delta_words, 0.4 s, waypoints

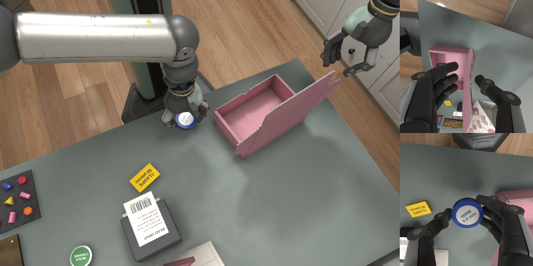R -43 711 373, -1 100 0, 83 0 56, 48, tips 0 -32 145, 23 25 146, 0 34 147, -23 29 146. L 340 586 455, -15 98 -13, 59 -2 -81, 29, tips 0 24 145, 23 -23 146, 0 -22 146, -23 -23 147. Base. Camera 835, 0 91 42, 100 0 0

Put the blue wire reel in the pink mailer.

R right 142 down 2 away 57 tipaway 0 close 15t500510498i500500500m500488498r500496499 L right 1 away 1 open 1t500500500i500500500m500500500r500500500 B500500500
